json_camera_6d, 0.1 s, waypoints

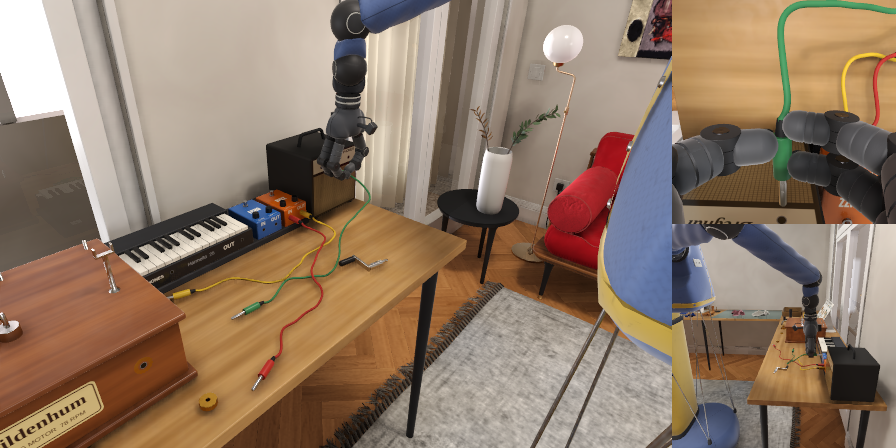R 21 -126 1120, -4 86 51, -70 34 -63, 4, tips 0 -16 158, 15 8 160, -15 14 160. Base. Camera 1355, 0 -88 -48
{"arm": {"position": [0.021, -0.126, 1.120], "rotation": [0.716, 0.379, -0.586, -0.697, 0.345, -0.628], "gripper": 0.004, "thumb": [0.000, -0.016, 0.158], "index": [0.015, 0.008, 0.160], "middle": [-0.015, 0.014, 0.160]}, "base": [0.000, 0.000, 0.000]}

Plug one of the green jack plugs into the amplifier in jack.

{"arm": {"position": [0.013, -0.127, 1.128], "rotation": [0.723, 0.360, -0.589, -0.690, 0.345, -0.637], "gripper": 0.000, "thumb": [0.000, -0.011, 0.157], "index": [0.015, 0.004, 0.159], "middle": [-0.015, 0.009, 0.158]}, "base": [0.000, 0.000, 0.000]}
